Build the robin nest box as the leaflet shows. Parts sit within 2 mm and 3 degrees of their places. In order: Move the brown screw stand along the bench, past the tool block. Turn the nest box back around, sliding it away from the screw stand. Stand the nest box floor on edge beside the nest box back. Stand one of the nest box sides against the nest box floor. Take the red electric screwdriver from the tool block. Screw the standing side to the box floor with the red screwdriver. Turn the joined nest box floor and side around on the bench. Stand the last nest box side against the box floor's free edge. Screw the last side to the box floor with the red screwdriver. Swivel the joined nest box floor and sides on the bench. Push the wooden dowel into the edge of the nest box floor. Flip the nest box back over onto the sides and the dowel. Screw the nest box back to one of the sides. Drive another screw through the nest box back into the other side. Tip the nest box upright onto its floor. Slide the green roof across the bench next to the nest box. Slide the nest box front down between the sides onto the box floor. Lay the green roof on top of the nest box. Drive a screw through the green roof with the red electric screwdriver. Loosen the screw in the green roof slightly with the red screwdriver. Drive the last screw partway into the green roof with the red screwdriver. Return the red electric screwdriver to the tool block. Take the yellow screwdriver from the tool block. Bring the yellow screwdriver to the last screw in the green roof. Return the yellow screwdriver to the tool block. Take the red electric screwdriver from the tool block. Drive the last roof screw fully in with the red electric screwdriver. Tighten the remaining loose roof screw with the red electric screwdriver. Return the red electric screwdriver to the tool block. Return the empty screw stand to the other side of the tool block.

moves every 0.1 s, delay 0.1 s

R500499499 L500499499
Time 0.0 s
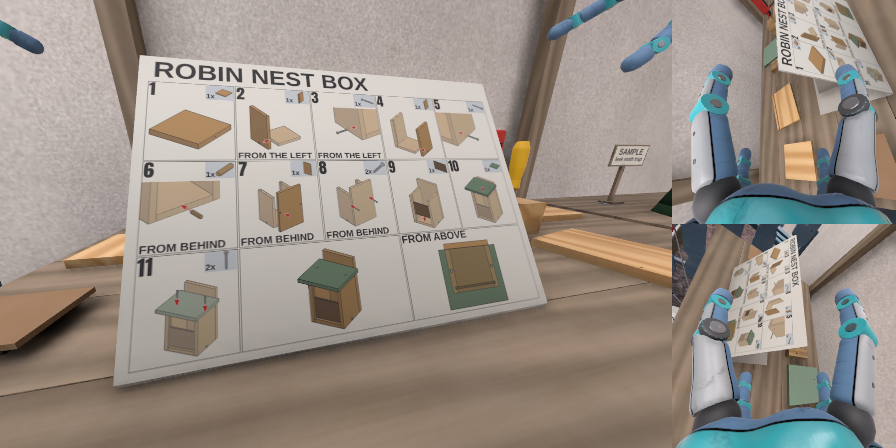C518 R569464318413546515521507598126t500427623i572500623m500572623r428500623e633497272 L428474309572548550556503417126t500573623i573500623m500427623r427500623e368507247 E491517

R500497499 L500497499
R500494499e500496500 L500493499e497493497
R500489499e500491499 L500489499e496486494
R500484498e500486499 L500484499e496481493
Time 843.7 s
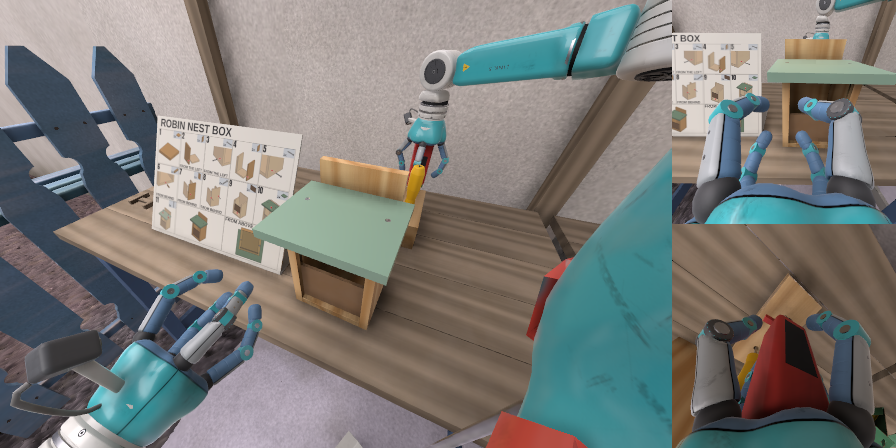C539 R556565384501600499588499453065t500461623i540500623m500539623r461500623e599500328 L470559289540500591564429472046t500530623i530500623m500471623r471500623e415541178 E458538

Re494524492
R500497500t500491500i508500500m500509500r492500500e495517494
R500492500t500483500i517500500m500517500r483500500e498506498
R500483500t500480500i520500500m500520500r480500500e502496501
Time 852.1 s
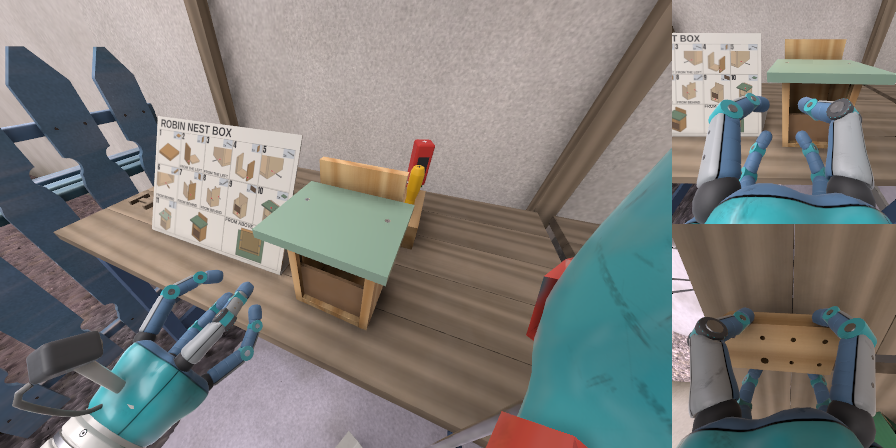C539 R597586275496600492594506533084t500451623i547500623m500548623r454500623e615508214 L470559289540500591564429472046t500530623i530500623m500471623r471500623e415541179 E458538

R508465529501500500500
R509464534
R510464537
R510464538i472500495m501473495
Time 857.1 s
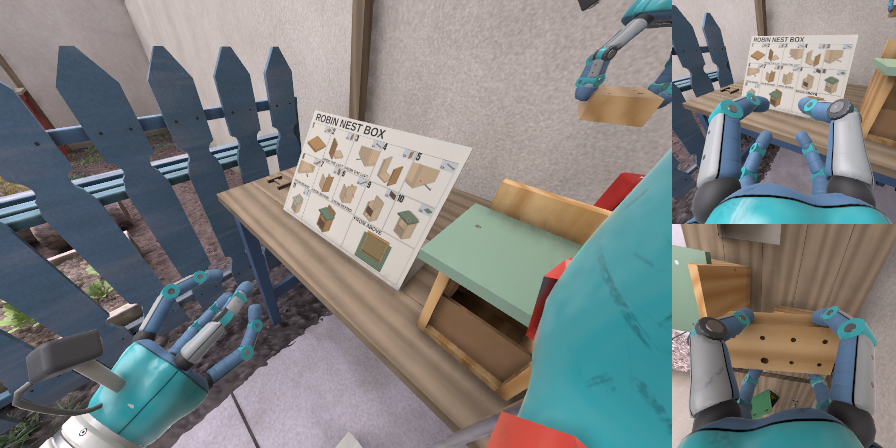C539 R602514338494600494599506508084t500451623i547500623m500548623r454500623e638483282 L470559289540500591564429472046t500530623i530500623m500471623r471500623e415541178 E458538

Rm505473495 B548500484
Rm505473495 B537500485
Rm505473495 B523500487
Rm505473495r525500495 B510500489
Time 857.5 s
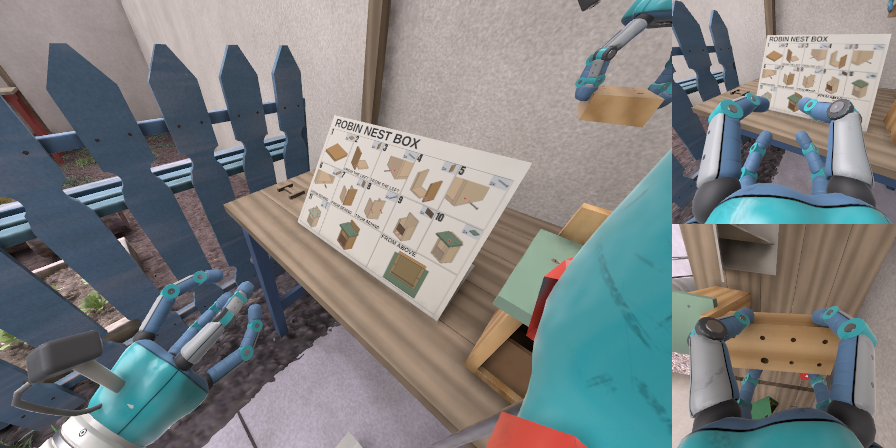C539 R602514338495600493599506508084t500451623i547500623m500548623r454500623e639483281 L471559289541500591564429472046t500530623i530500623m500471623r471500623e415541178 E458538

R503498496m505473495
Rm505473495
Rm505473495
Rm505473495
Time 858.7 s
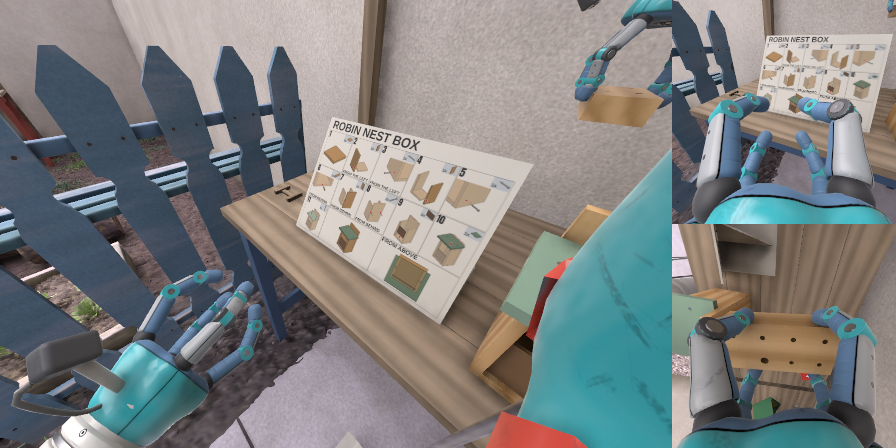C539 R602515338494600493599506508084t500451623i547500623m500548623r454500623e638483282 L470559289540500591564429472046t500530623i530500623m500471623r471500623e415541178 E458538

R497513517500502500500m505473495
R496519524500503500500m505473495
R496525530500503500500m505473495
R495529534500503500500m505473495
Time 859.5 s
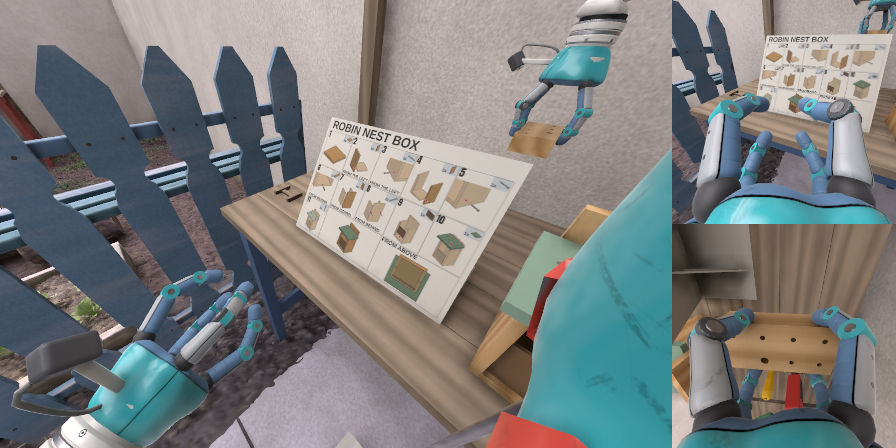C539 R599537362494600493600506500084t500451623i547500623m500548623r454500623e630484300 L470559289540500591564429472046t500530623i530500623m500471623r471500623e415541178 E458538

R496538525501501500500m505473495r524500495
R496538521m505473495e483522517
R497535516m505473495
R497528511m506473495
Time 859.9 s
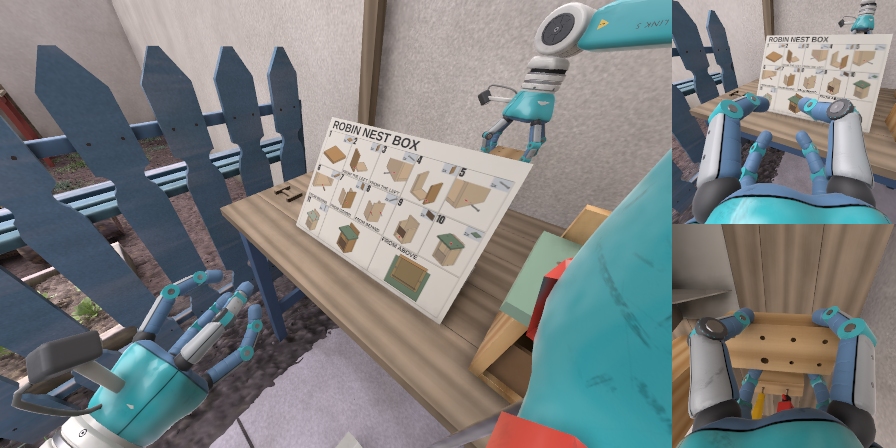C539 R598552371494600494600506498084t500451623i547500623m500548623r454500623e625490307 L470559289540500591564429472046t500530623i530500623m500471623r471500623e415541178 E458538

R498519507m506473495
R499511504m506473495
R500504502m506473495
Rm506473495
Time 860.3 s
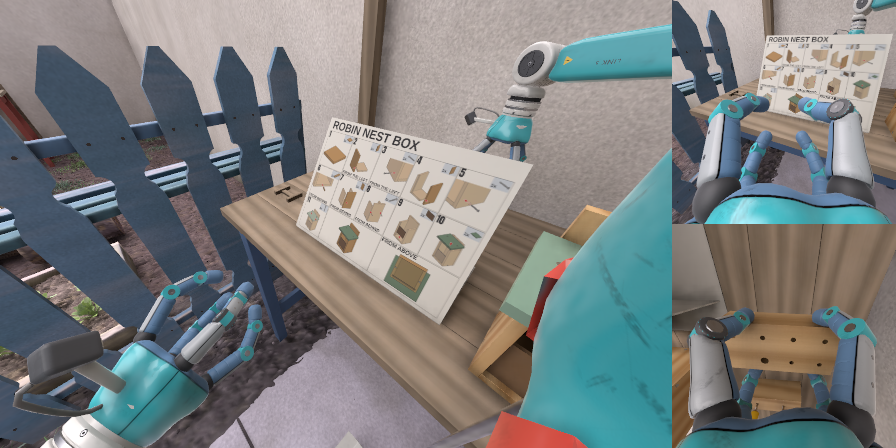C539 R597562375494600494600506499084t500451623i547500623m500548623r454500623e621496310 L470559289540500591564429472046t500530623i530500623m500471623r471500623e415541178 E458538

Rt501517498m506473495
Rt501517498m506473495
Rt501517498m506473495
Rt501517498m506473495
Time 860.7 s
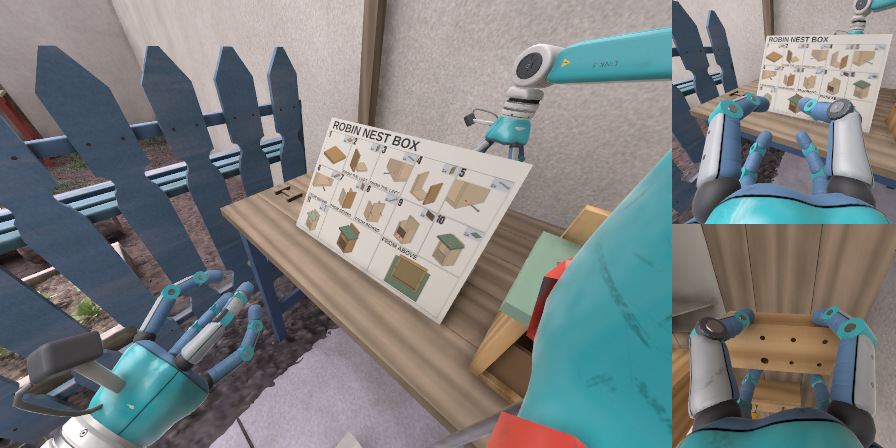C539 R597563375494600494600506499084t500451623i547500623m500548623r454500623e620496310 L470559289540500591564429472046t500530623i530500623m500471623r471500623e415541178 E458538

Rt501517498m506473495
Rt501517498m506473495
Rt501517498m506473495
Rt501517498m506473495
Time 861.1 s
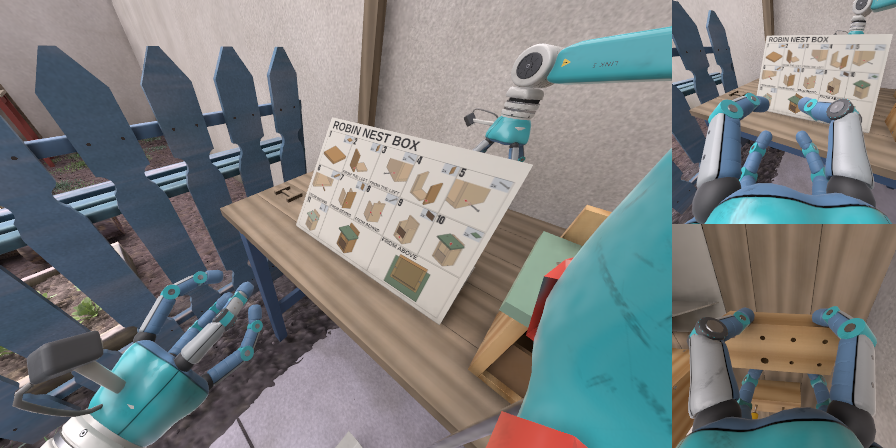C539 R597563375494600494600506499084t500451623i547500623m500548623r454500623e620496310 L470559289540500591564429472046t500530623i530500623m500471623r471500623e415541178 E458538

Rt501517498m506473495
Rt501517498m506473495
R501501500t501517498m506473495
R501507500t501517498m506473495
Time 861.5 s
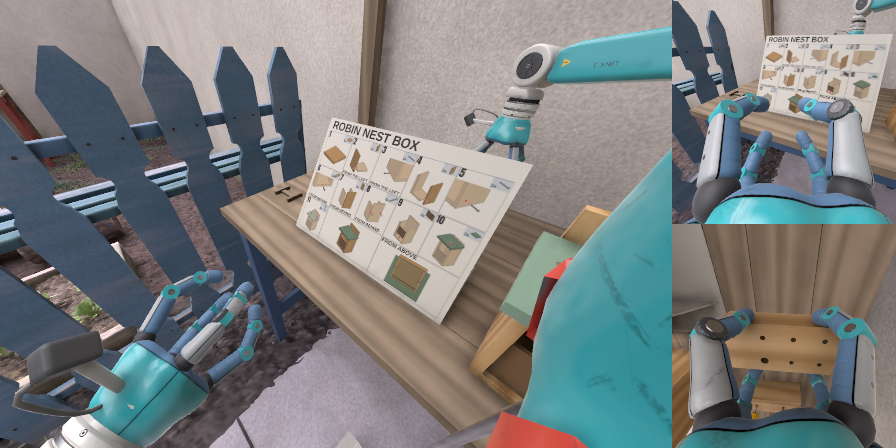C539 R597563375494600494600506499084t500451623i547500623m500548623r454500623e620496310 L470559289540500591564429472046t500530623i530500623m500471623r471500623e415541178 E458538

R500517500t501517498m506473495
R500525499499501500500t501517498m506473495r523501495
R501532500t501517498m506473495
R501537500t501517498m506473495
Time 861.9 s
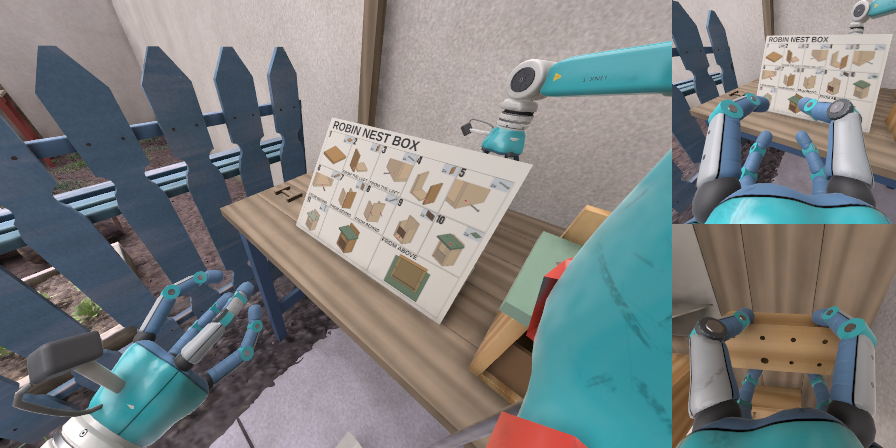C539 R597570375494600493600506498084t500451623i547500623m500548623r454500623e618500311 L470559289540500591564429472046t500530623i530500623m500471623r471500623e415541178 E458538

R500536500t501517498m506473495
R500532500t501517498m506473495
R501525500t501517498m506473495
R501519499t501517498m506473495
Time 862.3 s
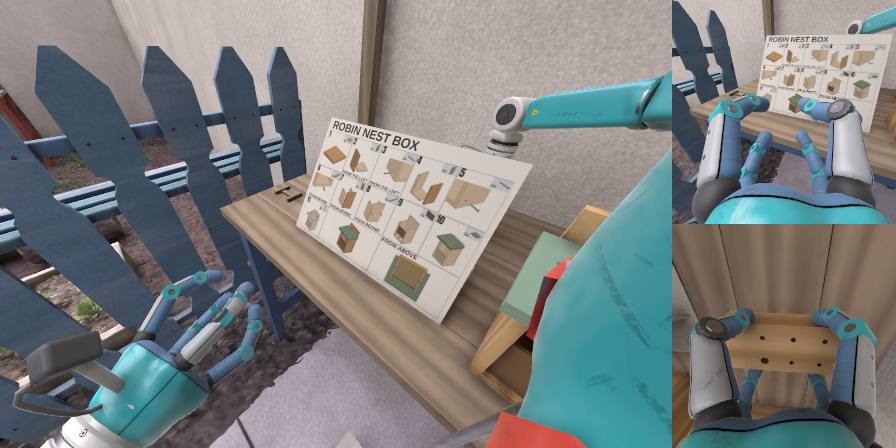C539 R597587375494600493600506498084t500451623i547500623m500548623r453500623e612509312 L470559289540500591564429472046t500530623i530500623m500471623r471500623e415541178 E458538

R500512499t501517498m506473495
R500508499t501517498m506473495
Rt501517498m506473495e497506499
Rt501517498m506473495
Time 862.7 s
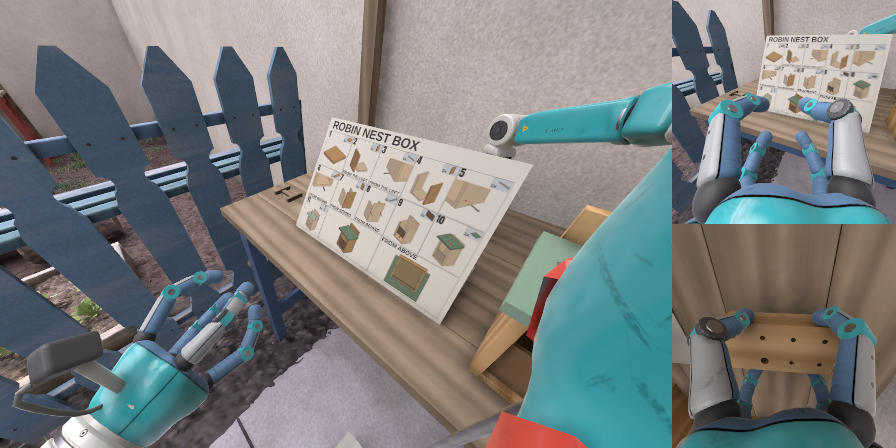C539 R597593375494600493600506498084t500451623i547500623m500548623r453500623e609512312 L470559289540500591564429472046t500530623i530500623m500471623r471500623e415541178 E458538

R500499499t501517498m507473495r523501496
Rt501517498m507473495r523501496
Rt501517498m507473495r523501496
R500499500t501517498m507473495r523501496
R501502500t501517498m507473495r523501496
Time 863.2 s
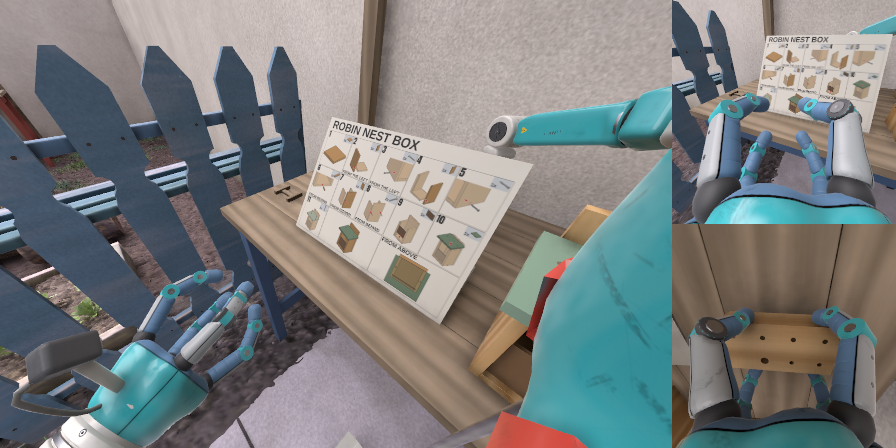C539 R597593375494600493600506498084t500451623i547500623m500548623r453500623e609512312 L470559289540500591564429472046t500530623i530500623m500471623r471500623e415541178 E458538

R501504500t501517498m507473495r523501496
R500504500t501517498m507473495r523501496
R500503500t501517498m507473495r523501496
R500503499t501517498m507473495
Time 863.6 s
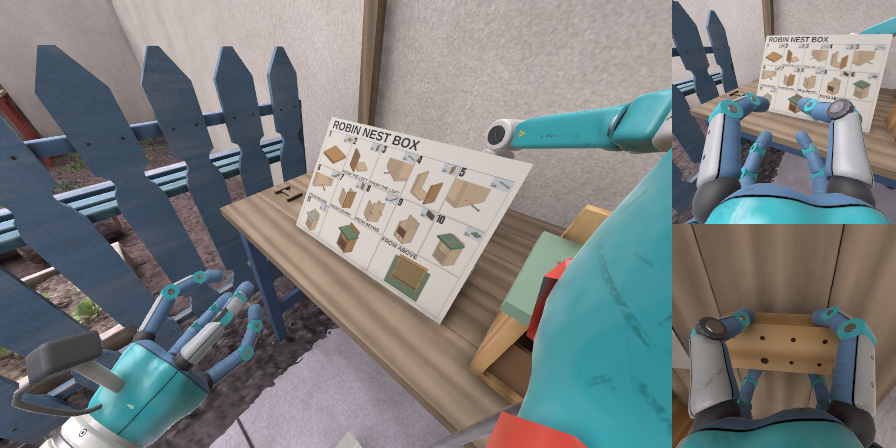C539 R597595375494600493600506498084t500451623i547500623m500548623r453500623e608513313 L470559289540500591564429472046t500530623i530500623m500471623r471500623e415541178 E458538

R500502499t501517498i472501495m507473495
Rt501517498i472501495m507473495r522501496
Rt501517498m507473495r522501496
R500499500500500501500t501517498m507473495r522501496
Rt501517498m507473495r522501496
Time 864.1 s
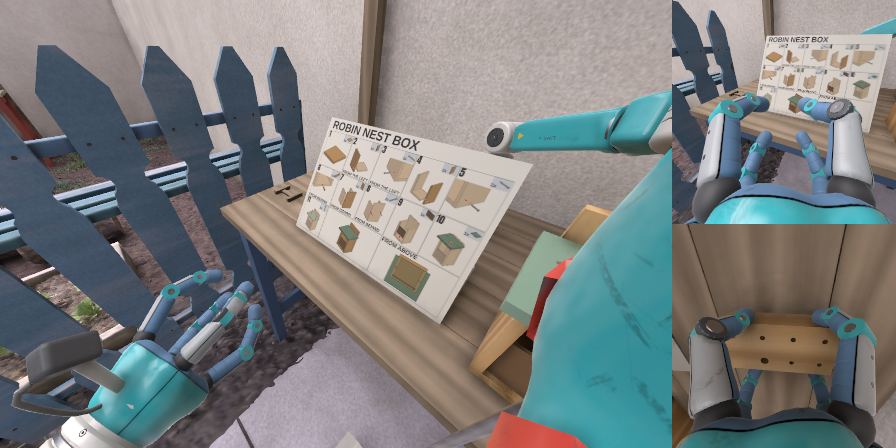C539 R597596375494600493600506498084t500451623i547500623m500548623r453500623e608514313 L470559289540500591564429472046t500530623i530500623m500471623r471500623e415541178 E458538

R500500500t501515499i475501496m503475496r520501497
Rt500507500i488500499m503489499r509500499
Rt500499500i501500500m500501500r499500500
Rt500498500i502500500m500502500r498500500
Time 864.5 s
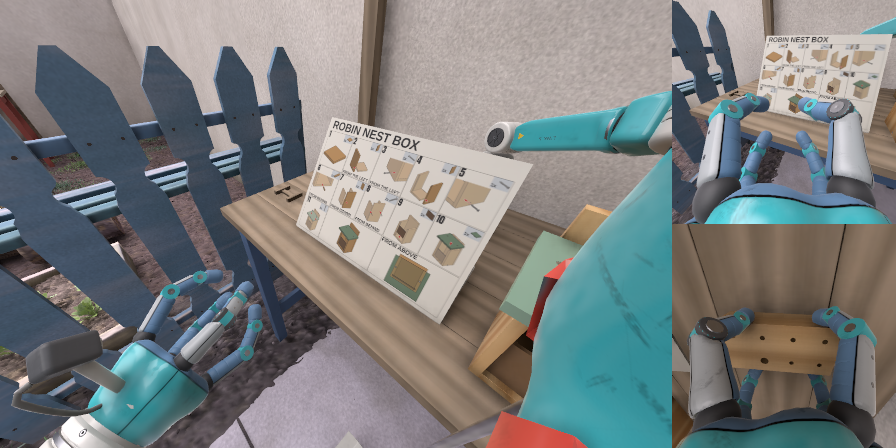C539 R597596375493600494600507498085t500451623i548500623m500549623r453500623e608514313 L470559289540500591564429472046t500530623i530500623m500471623r471500623e415541178 E458538

Rt500497500i503500500m500502500r498500500
Rt500497500i503500500m500503500r497500500
Rt500491500i510500500m500509500r489500500
Rt500490500i512500500m500511500r487500500
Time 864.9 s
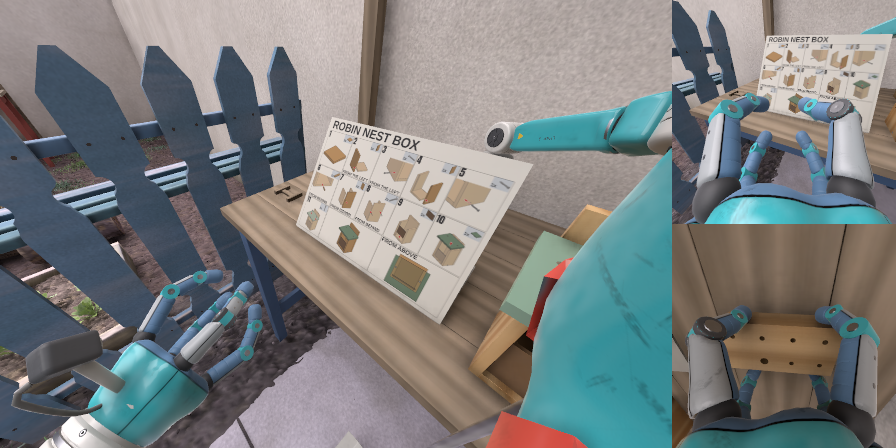C539 R597596375493600493600507498092t500447623i552500623m500552623r449500623e607514313 L470559289540500591564429472046t500530623i530500623m500471623r471500623e415541178 E458538

Rt500494500i508500500m500507500r491500500
Rr497500500
hold
hold
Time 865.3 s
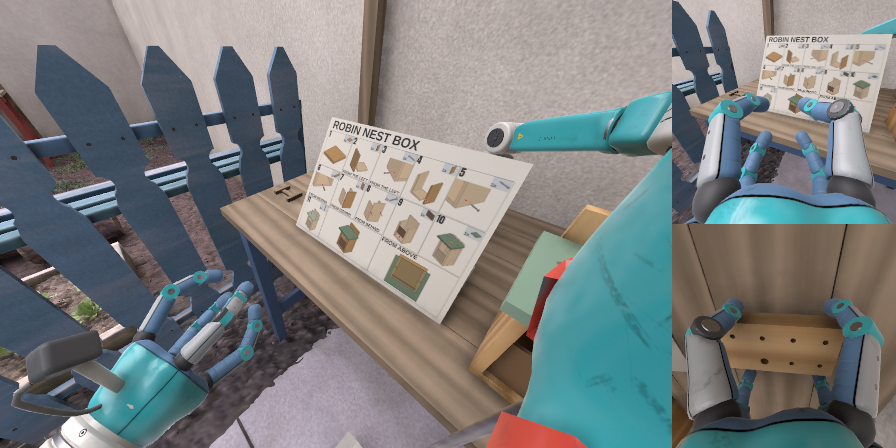C539 R597596375493600493600507498108t500439624i561500623m500561623r439500623e607514313 L470559289540500591564429472046t500530623i530500623m500471623r471500623e415541178 E458538

hold
hold
R500493499
R500485499
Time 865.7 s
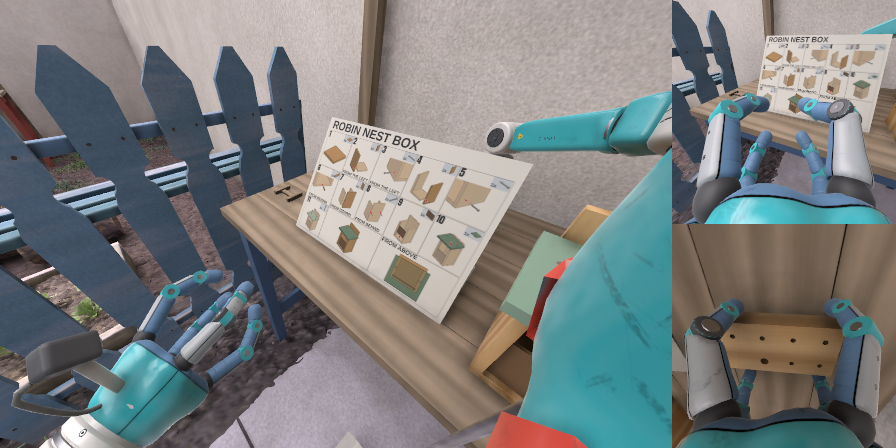C539 R597596375493599493600507498108t500439624i561500623m500561623r439500623e608513313 L470559289540500591564429472046t500530623i530500623m500471623r471500623e415541178 E458538

R500474499
R501464497
R501455495
R500449493e522474492
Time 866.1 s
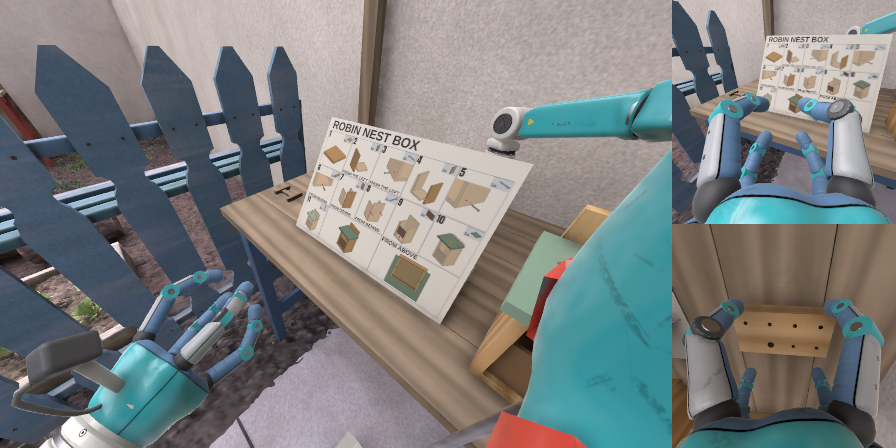C539 R597584374493600493600507498108t500439624i561500623m500561623r439500623e616506310 L470559289540500591564429472046t500530623i530500623m500471623r471500623e415541178 E458538

R500446491e522472491
R501446489e521470491
R501447487e518470492
R501446487e516469491
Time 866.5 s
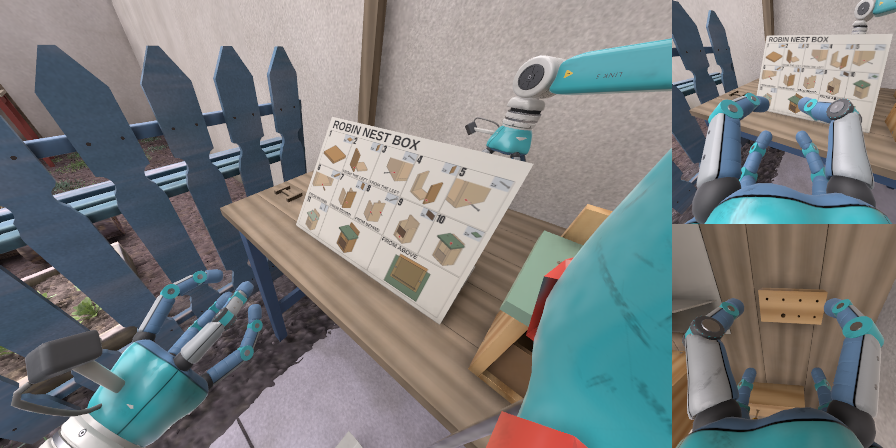C539 R598561371493600494600507498108t500439624i561500623m500561623r439500623e625493306 L470559289540500591564429472046t500530623i530500623m500471623r471500623e415541178 E458538

R501447488e513471492
R501447488e511476491
R501447488e509480491
R501448488e507484492
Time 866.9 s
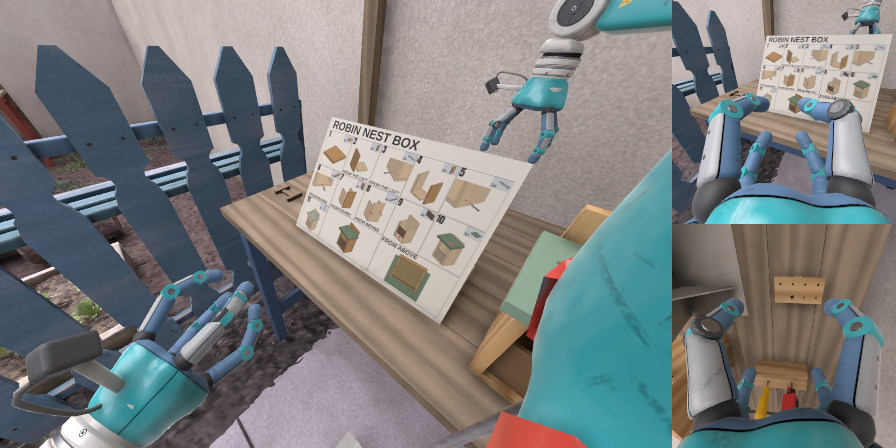C539 R598538366493600494600507497108t500439624i561500623m500561623r439500623e630482302 L470559289540500591564429472046t500530623i530500623m500471623r471500623e415541178 E458538

R501453489
R502461491499499500500
R501472493e502485499
R501481496e502483499
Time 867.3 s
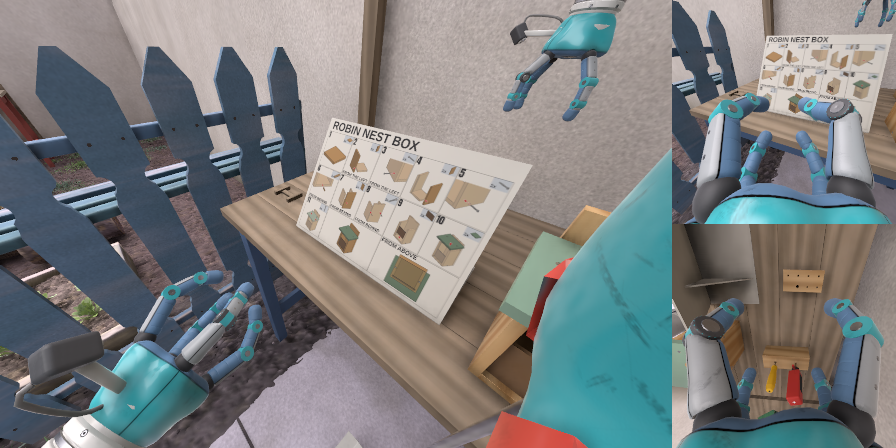C539 R598520362493600494600507498108t500439624i561500623m500561623r439500623e631477300 L470560289540500591564429472046t500530623i530500623m500471623r471500623e415541179 E458538

R500490498
hold
hold
hold
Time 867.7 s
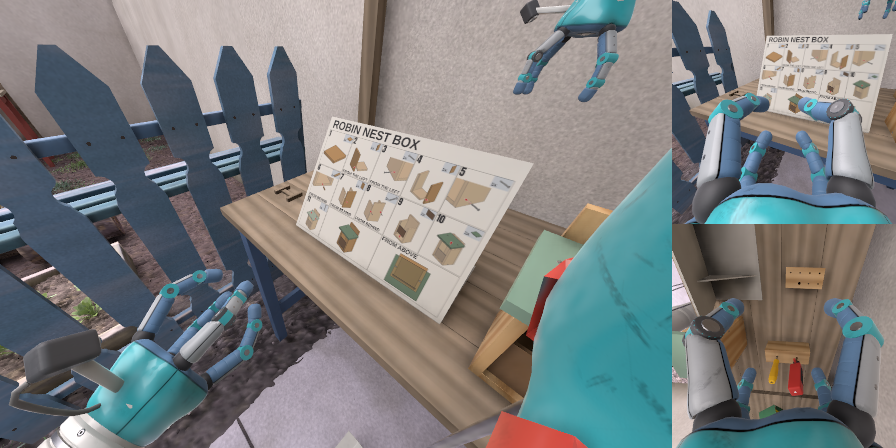C539 R598516361493600493600507498108t500439624i561500623m500561623r439500623e632474300 L470559289540500591564429472046t500530623i530500623m500471623r471500623e415541178 E458538

hold
hold
hold
hold
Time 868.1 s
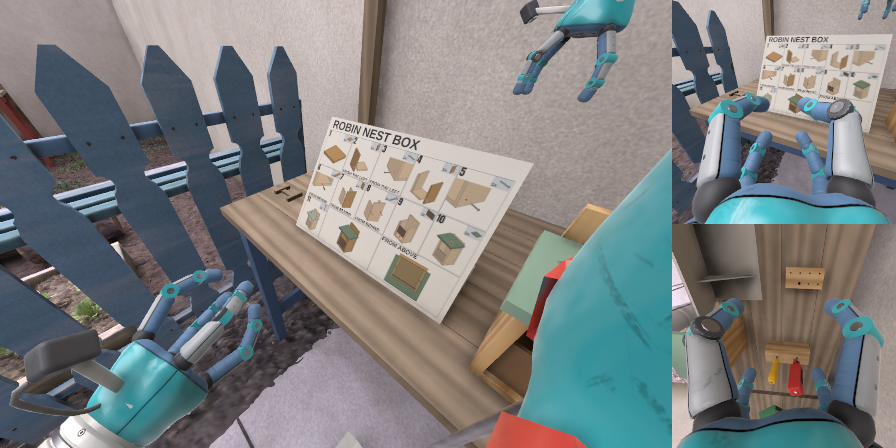C539 R598516361493600493600507498108t500439624i561500623m500561623r439500623e632474300 L470559289540500591564429472046t500530623i530500623m500471623r471500623e415541178 E458538

hold
hold
hold
hold
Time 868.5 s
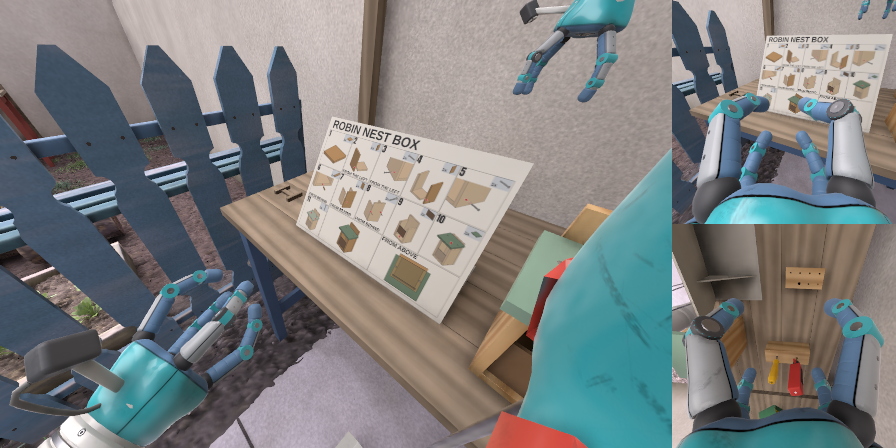C539 R598516361493600493600507498108t500439624i561500623m500561623r439500623e632474300 L470559289540500591564429472046t500530623i530500623m500471623r471500623e415541178 E458538

hold
hold
hold
hold
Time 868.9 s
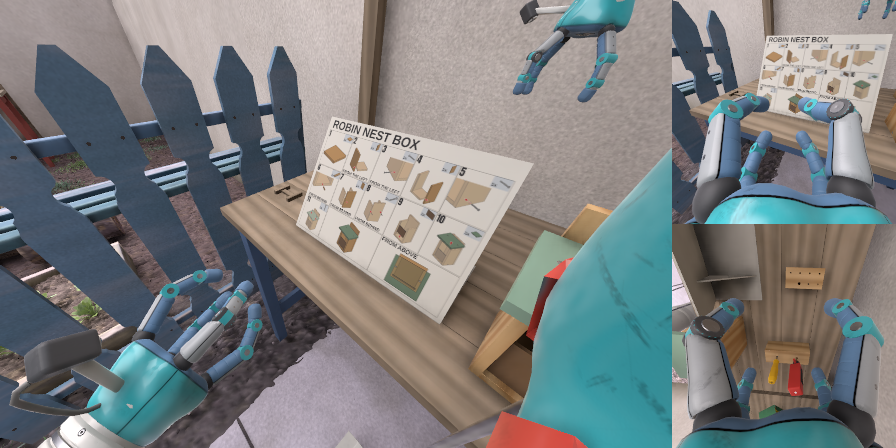C539 R598516361493600493600507498108t500439624i561500623m500561623r439500623e632474300 L470559289540500591564429472046t500530623i530500623m500471623r471500623e415541178 E458538

hold
hold
hold
hold
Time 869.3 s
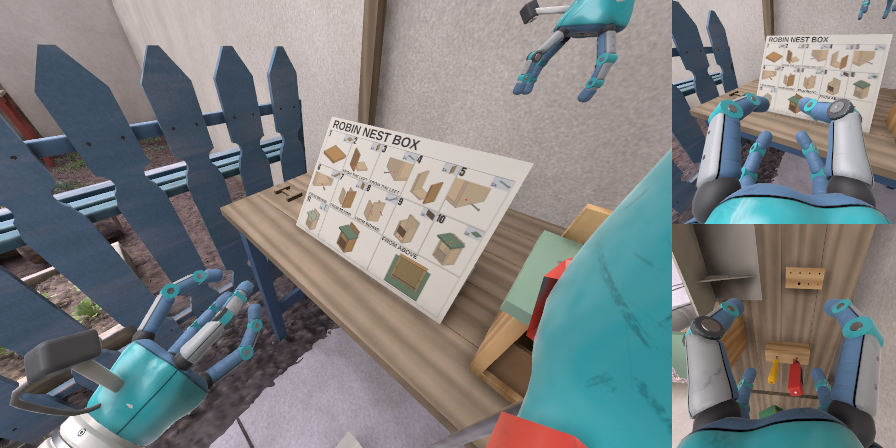C539 R598516361493600493600507498108t500439624i561500623m500561623r439500623e632474300 L470559289540500591564429472046t500530623i530500623m500471623r471500623e415541178 E458538

done
